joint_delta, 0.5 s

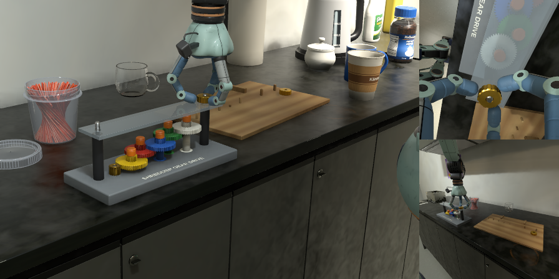R joints -37 26 112 -8 35 51, 345 279 103, 0 0 -100, 99 -13 0, 34, tips 0 -24 132, 24 6 132, -17 18 132. Torso joints 274. Base. Camera -505 1048 447, 69 -64 -34, -67 -74 3

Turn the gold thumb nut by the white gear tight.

R500501500500499429498t500501501i495505501m498493501 B500500500
